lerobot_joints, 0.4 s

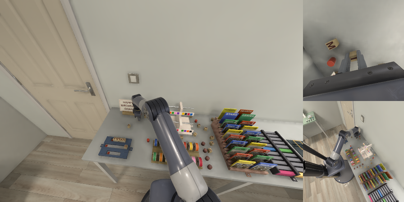R joints -31 69 44 0 67 121, 594 326 26, 0 -1 -100, -100 -2 0, 21. Torso joints 495. Base. Camera 26 163 729, 76 7 -65, 10 -100 0
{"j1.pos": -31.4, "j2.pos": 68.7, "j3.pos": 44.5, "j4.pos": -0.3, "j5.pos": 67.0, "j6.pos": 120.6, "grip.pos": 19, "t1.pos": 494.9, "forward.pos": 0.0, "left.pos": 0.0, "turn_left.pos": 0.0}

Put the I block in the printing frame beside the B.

{"j1.pos": -31.5, "j2.pos": 67.0, "j3.pos": 44.6, "j4.pos": -0.3, "j5.pos": 68.7, "j6.pos": 120.4, "grip.pos": 0, "t1.pos": 495.0, "forward.pos": 0.0, "left.pos": 0.0, "turn_left.pos": 0.0}
